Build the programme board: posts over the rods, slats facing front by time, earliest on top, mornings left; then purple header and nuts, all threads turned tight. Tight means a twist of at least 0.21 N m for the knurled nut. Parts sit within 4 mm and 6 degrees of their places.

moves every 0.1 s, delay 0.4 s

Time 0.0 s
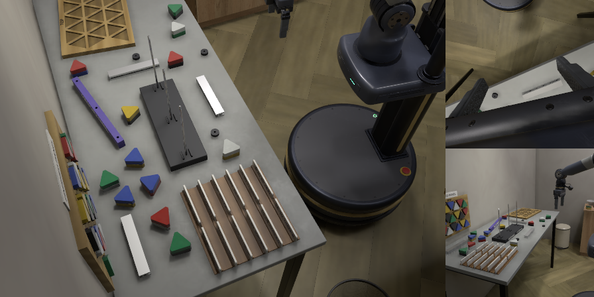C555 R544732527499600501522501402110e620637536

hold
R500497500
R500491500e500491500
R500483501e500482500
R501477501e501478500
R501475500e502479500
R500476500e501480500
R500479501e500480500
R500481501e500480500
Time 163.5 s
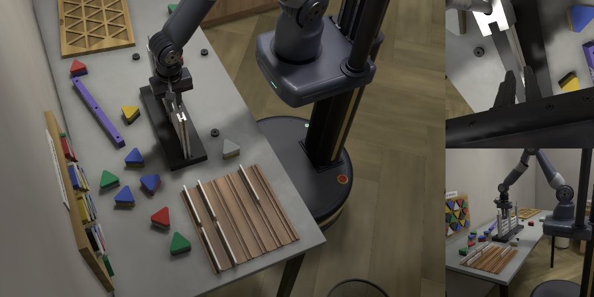C555 R467754462500600500407500463016e512631488

R540502504
R534509488
R528515473
R524518465500499500500
R523520460500499500503
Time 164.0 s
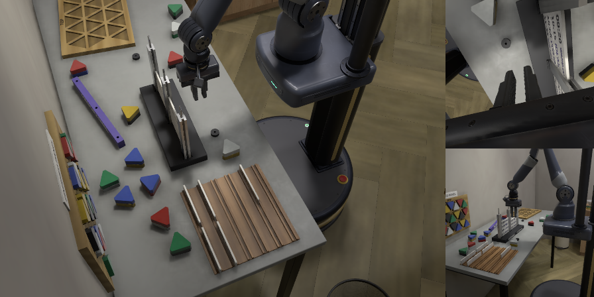C555 R487750468499600500407500463016e526622494

R523520460
R523520460
R523521460499499499500
R523520460
R522520460
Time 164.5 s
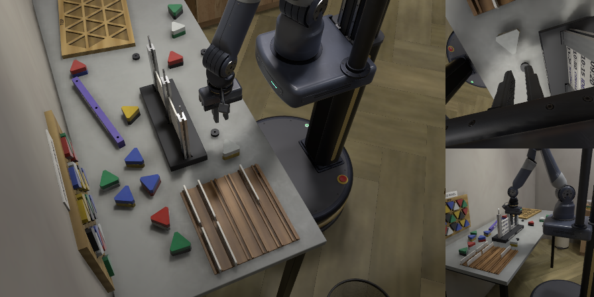C555 R501759451499600501407500463019e528625482

R522520461
R521519463
R517518471
R511518482
R505513493499499500500
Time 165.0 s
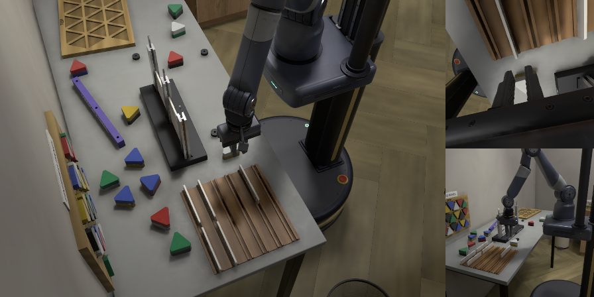C555 R513771428500600500408500462019e531635463

R501506499
hold
hold
R500499501
R500504501
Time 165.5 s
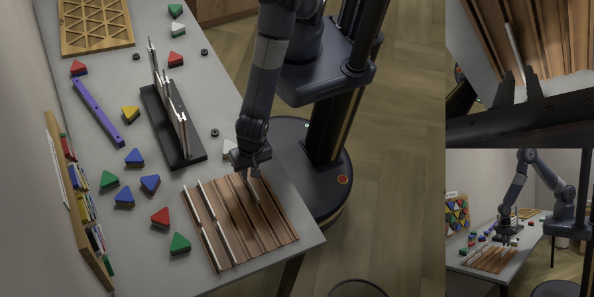C555 R520780417500600500408500461019e534645452

R500513501
R500519501
R500519501
R500514501
R500506501
hold
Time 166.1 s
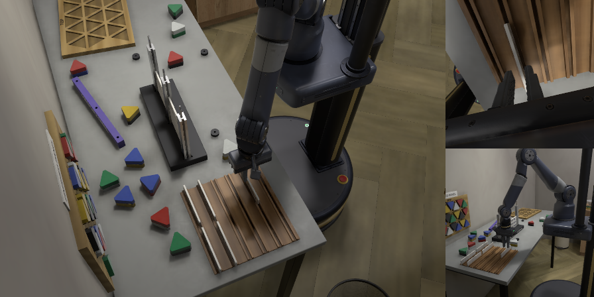C555 R520782417500600500408500461019e533647450

hold
R501499501500500501481
hold
hold
R500500501
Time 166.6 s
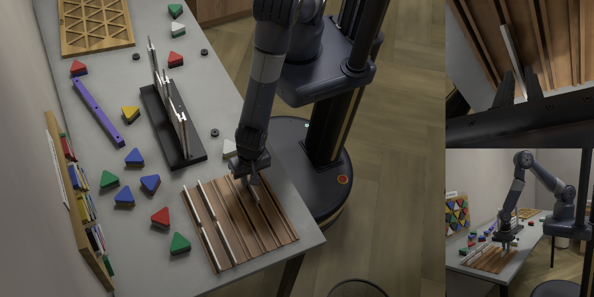C555 R520789417500600500408500461019e532652447

hold
hold
hold
hold
R500488501
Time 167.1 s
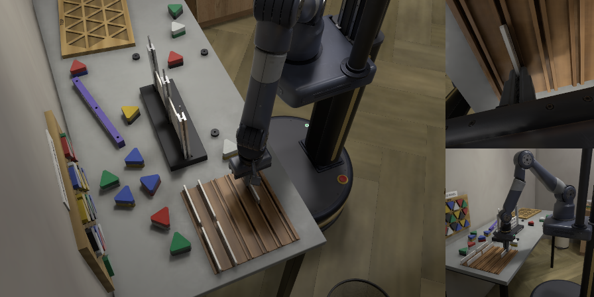C555 R520789417499600500408499461004e532652447

R500475501
R499462505500497500500
R498455510500493499500
R495457517500489499500
R494465523500485500500
R493470526500482500500
R493470527500481500500
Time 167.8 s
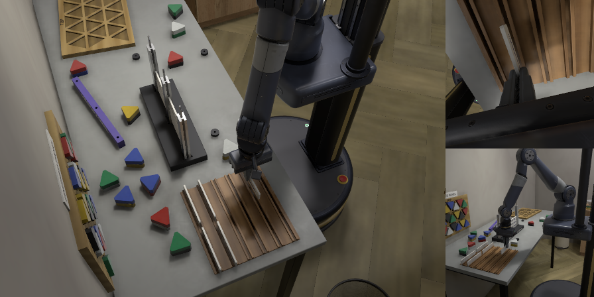C555 R520779418499600500409499459004e534644452

R493470527500481500500
R493472528500481500500
R493474528500481500500
R493477529500481500500
R493478530500481500500
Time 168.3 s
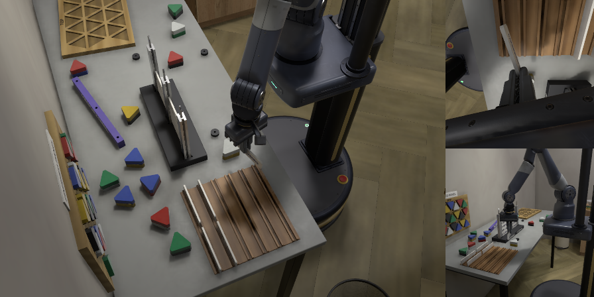C555 R516760429500600499424499435004e537629469

R493480530501481500500
R494483530501481500500
R494486530500481500500
R494488530500481500500
R494489531500482500500
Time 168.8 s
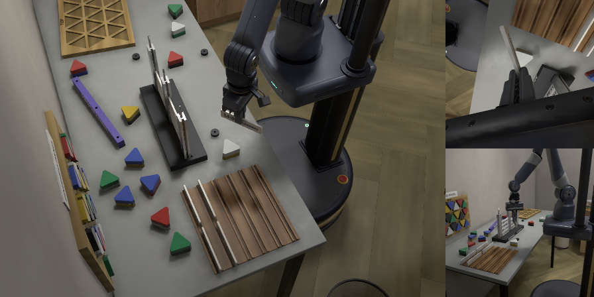C555 R513746445500600499451499413004e541619487

R494490531500482500500
R494490531500481500500
R494490531500481500500
R494490531500481501500
R495490530501481501500
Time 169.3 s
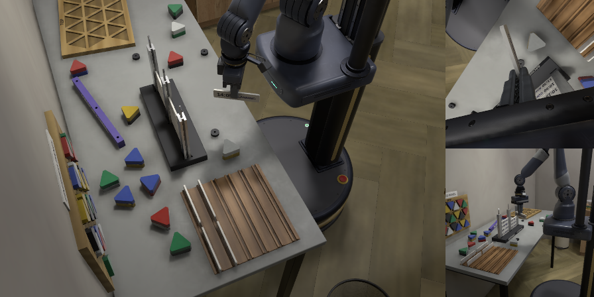C555 R510739461500600499485499401004e546615501

R495490531501481500500
R493490530500481500500
R492490529500481500500
R491491526500481500500
R489492524500480500500
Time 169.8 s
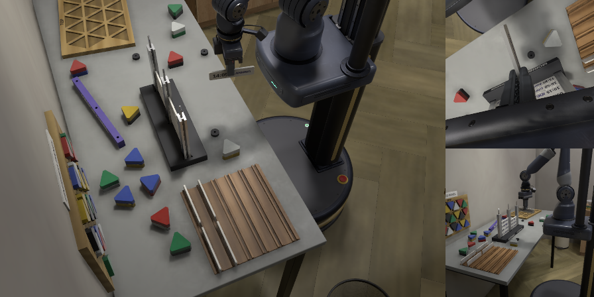C555 R507733478500600499520499402004e553613511

R488493521501481501500
R486493518501481501500
R484494515500481500500
R482495513500481500500
R481495510500481501500
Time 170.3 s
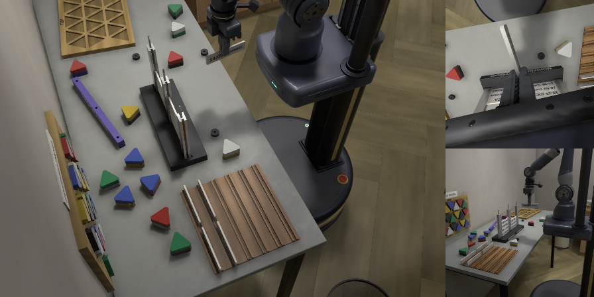C555 R502728492501600499554499416004e559612516

R479496507500481500500
R477497504500481500500
R476498501500481500500
R475498498500481501500
R473498496500481501500
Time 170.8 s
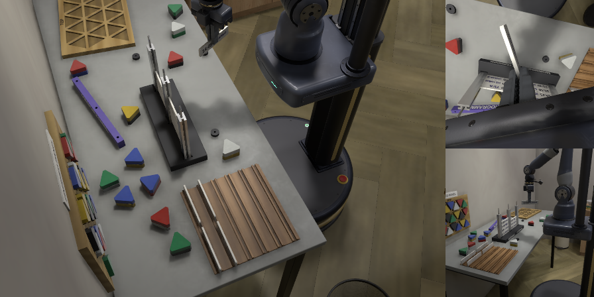C555 R494725500500600500580500440004e557612515

R473498495500482500500
R472499495500481500500
R473499495499481501500
R473499496499481501500
R473499496500482500500
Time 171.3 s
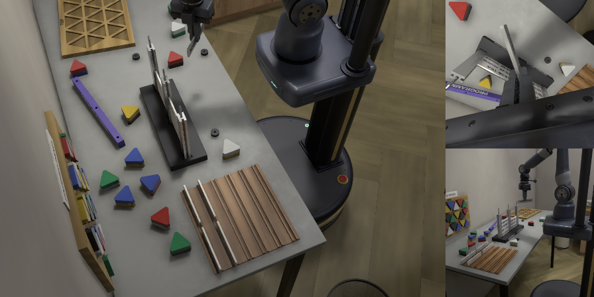C555 R480724501500600500596500472004e546614513

R472499495500482500500
R472498495500481501500
R474498496499482501500
R479499496499486500500
R485500497500490500500
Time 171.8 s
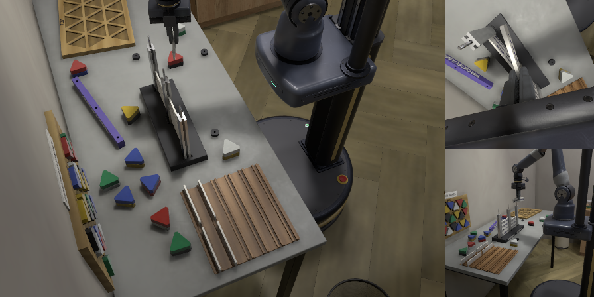C555 R465723498501600500600499507004e533617511

R493500499500494501500
hold
R501499501
hold
R501501500
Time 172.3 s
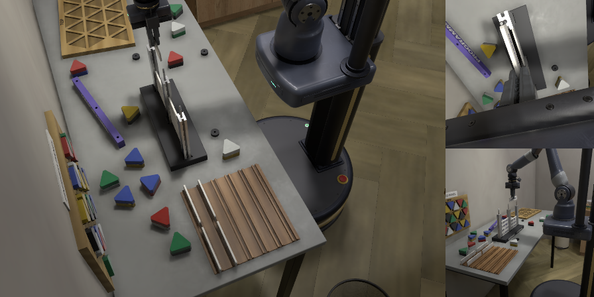C555 R452723496501600500594499535004e523621509

R503508497
R505516495501501500500
R504524497
R502528499
R501524500499500501500
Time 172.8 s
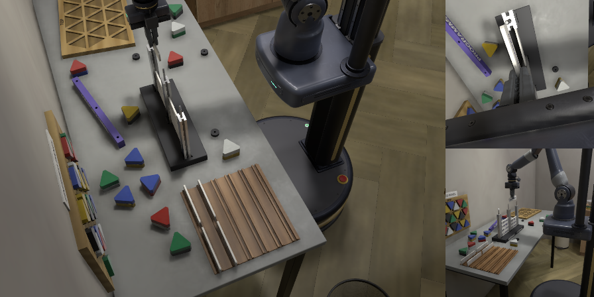C555 R452723496500600500593500537004e523621509

R500518501
R500516501
R500519501
R501529501
R501539501
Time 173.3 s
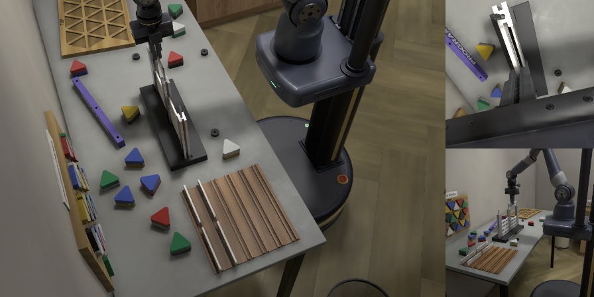C555 R453735494500600500593500536004e518624507

R501537500
R501529500
R501521501
R501513501
R501506501
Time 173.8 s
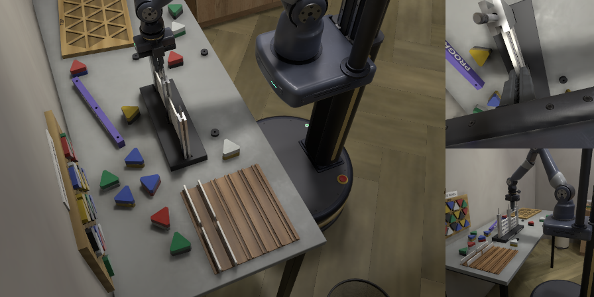C555 R453750494500600500593500537004e509629505

hold
R501500500
hold
R501500500500500500512
hold
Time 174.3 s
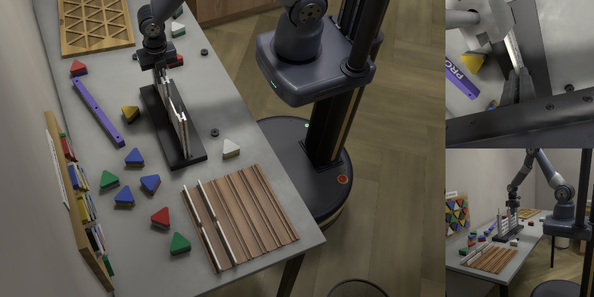C555 R453760494499600500593501537004e503634504

hold
hold
hold
hold
R500497501
R500489501
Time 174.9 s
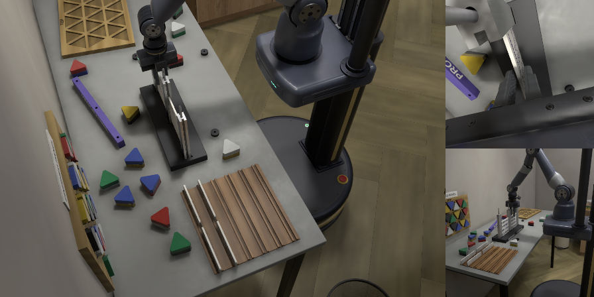C555 R453760494499600500593501537016e503634504

R499480500
R493478497
R483480493
R469488488
R458494483
R459498479
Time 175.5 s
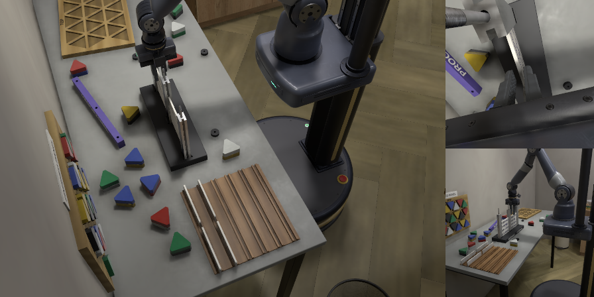C555 R453755494499600500593501536016e505632505

R467499475
R485503468500500500500
R501508461
R512511457
R517512454499499500500
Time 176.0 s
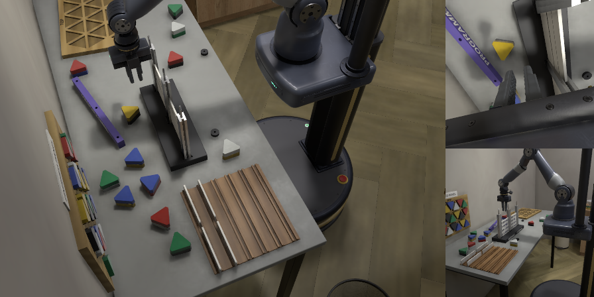C555 R434750485500600500593500536016e499637501

R520512453
R520513453
R520512454
R522512453500500500503
R523511455
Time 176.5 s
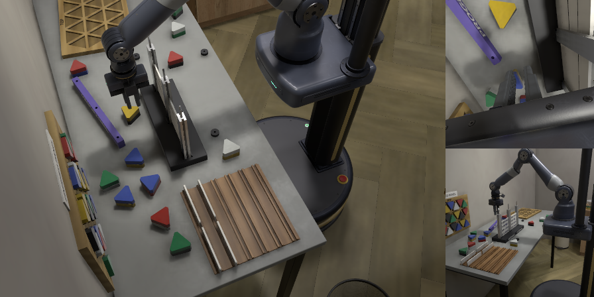C555 R437755462500600500593500537016e497644490

R525512456500499500500
R526511457
R529511457
R530511458
R532513461
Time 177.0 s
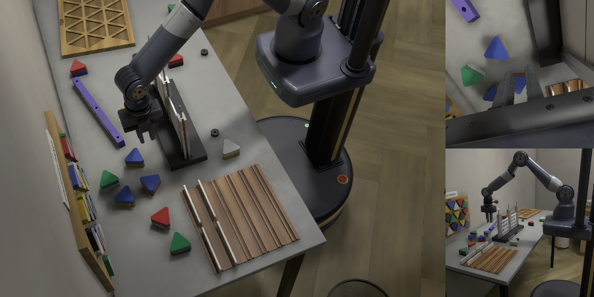C555 R448762436500600500593500537019e500649475

R533514464499499500500
R535515465
R534514467
R531514471
R523515480
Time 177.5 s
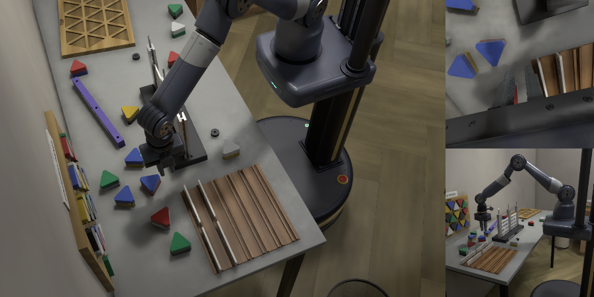C555 R463770413500600500592500538019e507655461

R512515490
R504509497
hold
R501499501
hold
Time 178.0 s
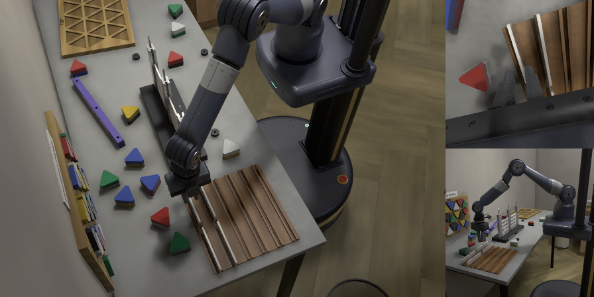C555 R479778398500600500592500539019e514662449

R500501502
R500508503
R500515503
R500518502
R499517502
R500510502
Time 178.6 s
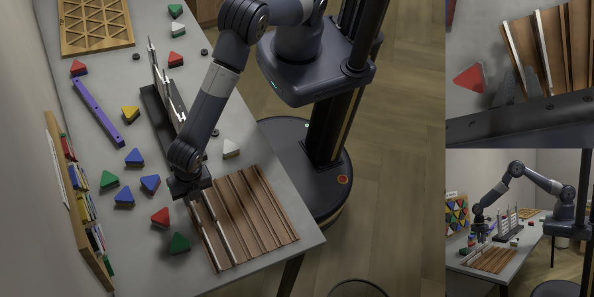C555 R479781397500600500592500539019e514664448

hold
hold
R500499501500500500481
hold
hold
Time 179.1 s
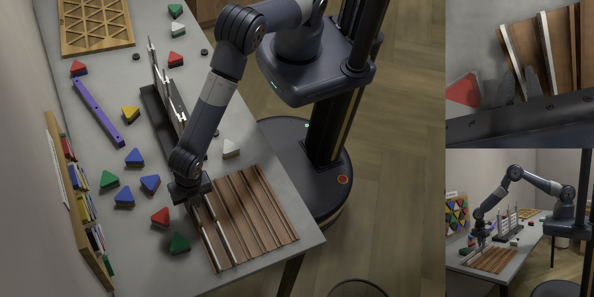C555 R479789398500600500592500539019e513669446

hold
hold
hold
hold
hold
R501487501
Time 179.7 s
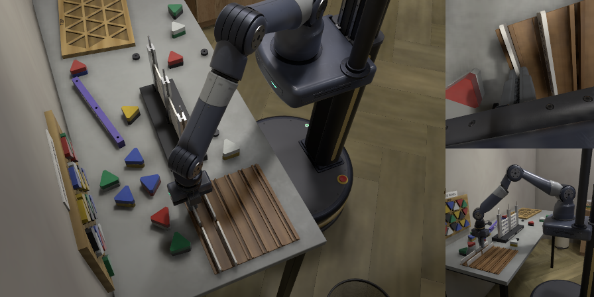C555 R479789398500600500592500539004e513669446

R501474501500501500500
R503460503500503500500
R507453508500506500500
R513456513500512500500
R517463517500516500500
R519467519501518500500
R519467520501519500500
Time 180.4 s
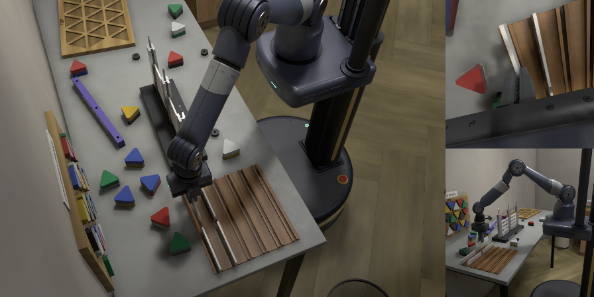C555 R480776398500600500593500536004e515662449

R520468520500519500500
R519469520500519499500
R519469521500520499500
R519472521501519500500
R519474522501519500500
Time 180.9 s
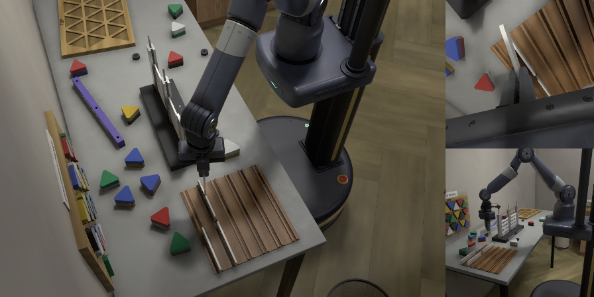C555 R489757407499600500600501505004e523643459

R519476522500519500500
R518478523500519499500
R518480523500519499500
R518482524500519500500
R518484525501519500500
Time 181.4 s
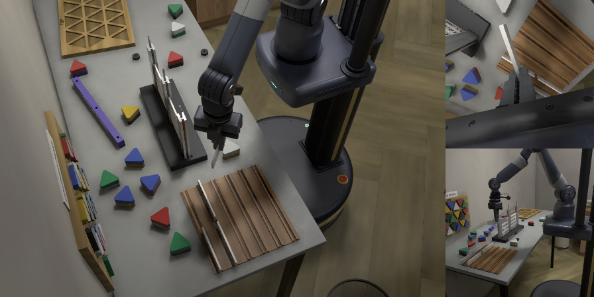C555 R500741418499600500595501469004e533629472

R517486525501519500500
R517488525500518500500
R516489525500518499500
R515489525500519499500
R513489524501520500500
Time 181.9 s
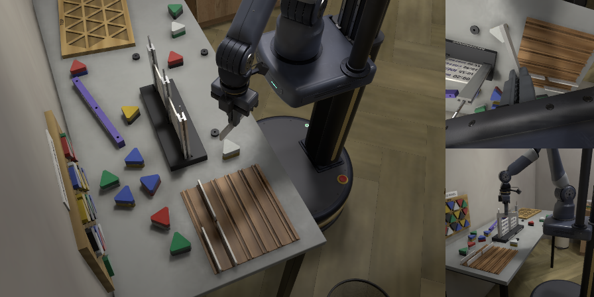C555 R510732431500600500577500437004e542620485

R510490522501519500500
R506492520500519500500
R502493518500519500500
R498494516500519500500
R495495514500519500500
